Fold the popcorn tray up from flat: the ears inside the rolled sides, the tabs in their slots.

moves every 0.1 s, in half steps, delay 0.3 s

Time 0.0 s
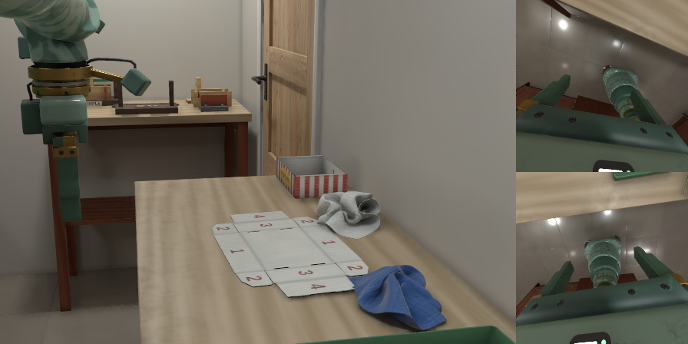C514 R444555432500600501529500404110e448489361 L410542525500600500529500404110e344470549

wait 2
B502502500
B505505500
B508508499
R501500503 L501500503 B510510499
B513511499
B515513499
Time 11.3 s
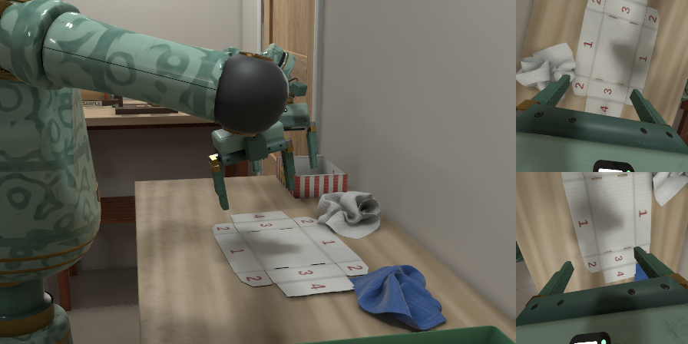C514 R499578513514598517594481529110e496522432 L513578565511591459403500474110e442542615

R491498483491502504500e501500503
hold
R498500496497500501500
hold
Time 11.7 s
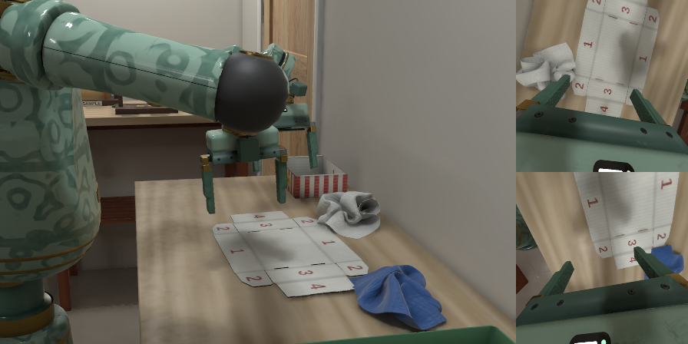C514 R495579506506600504596493526110e496522432 L513578565511591459403500475110e442542615

hold
hold
R498506512500500500492 L501508489500500500491
R493516524500500500471 L504518477500500500469
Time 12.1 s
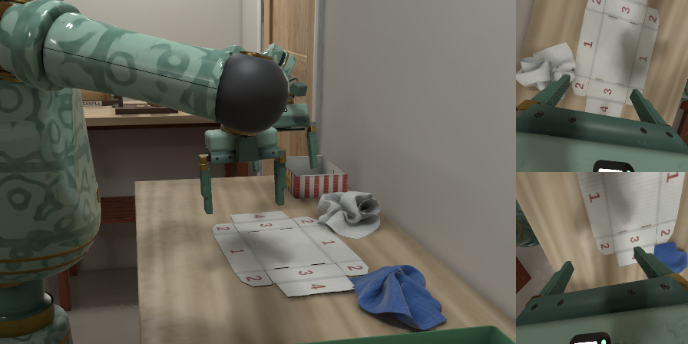C514 R495579505505600501597495526110e496522432 L513578565511591459403500475110e442542615

R488532541 L509532459
R484544557502502501479 L514542443500502500478
R481548565 L516548435
R483546562501500498492 L515546437498500499491
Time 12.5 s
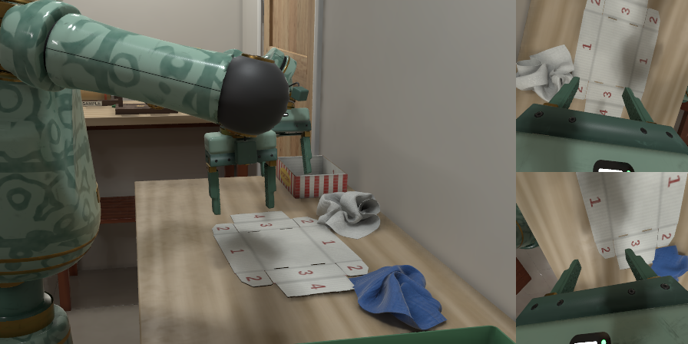C514 R494581508505600501597495526081e497523435 L514581562511591459403500474079e443543614

R486534549 L510536450
R488524533 L506522469
R496510516 L503510486501500498500
hold
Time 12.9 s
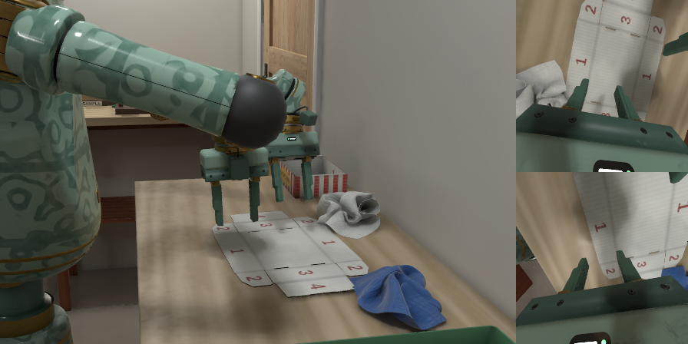C514 R490591521505600501597495525052e497530448 L517591548510590458403499476047e447548604

hold
R498500499 L498498499
hold
hold
R495502497 L499512497
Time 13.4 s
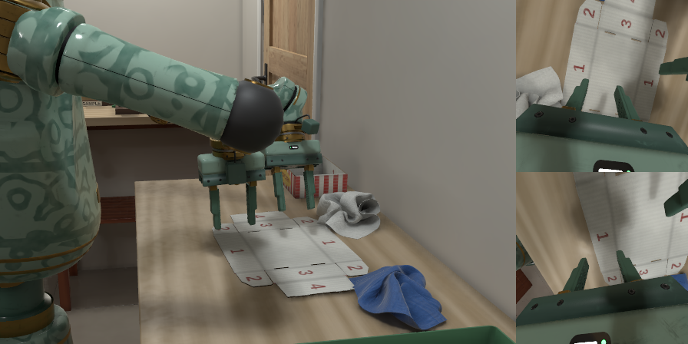C514 R490594524505600501597495525052e496532453 L518593546511590459403500475047e448550601

R490508494 L501526494
R488510493 L504542489
R488508493 L506552485
R488510493 L505552487
R488510493 L503542490
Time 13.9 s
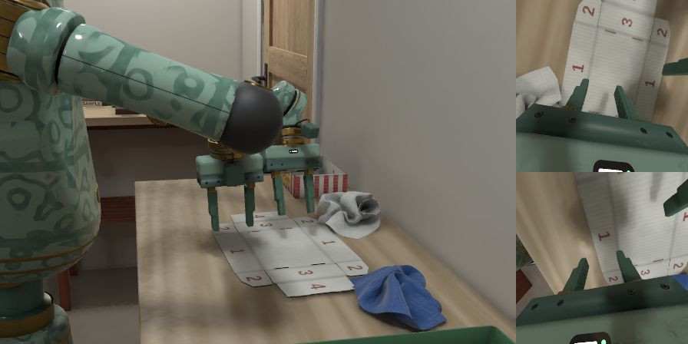C514 R489595524505600501597495525052e496533452 L518596545510590459403500475047e447551600

R487510495 L502526497
R487510495 L498514499
R487510495 L497508501
R488508493e493514492 L496510500
